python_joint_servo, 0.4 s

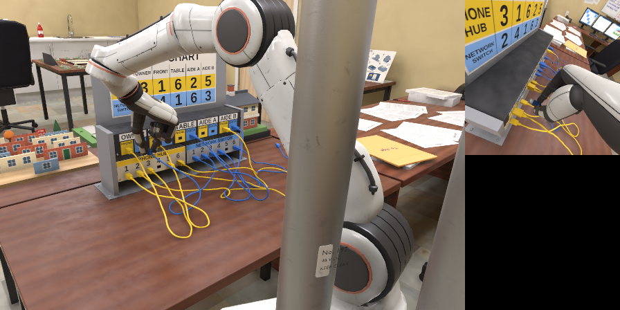R joints -34 30 78 -65 85 93, 693 258 156, 21 10 -97, 40 -92 -1, 3, tips 23 47 178, 24 77 179, 9 65 88, -14 62 79, -31 60 72. Torso joints 369. Base. Camera -305 305 508, 90 -26 -36, -27 -96 2
arm.servo_j([-0.597, 0.520, 1.364, -1.138, 1.490, 1.629])
arm.gripper.move(0.003)
arm.move_thumb(0.023, 0.047, 0.178)
arm.move_index(0.024, 0.077, 0.179)
arm.move_middle(0.009, 0.065, 0.088)
arm.move_ring(-0.014, 0.062, 0.079)
arm.move_little(-0.031, 0.060, 0.072)
torso.move(0.369)
base.move(0.000, 0.000, 0.000)

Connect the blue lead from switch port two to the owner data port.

arm.servo_j([-0.591, 0.564, 1.300, -1.136, 1.494, 1.617])
arm.gripper.move(0.000)
arm.move_thumb(0.025, 0.060, 0.174)
arm.move_index(0.025, 0.065, 0.173)
arm.move_little(-0.031, 0.059, 0.071)
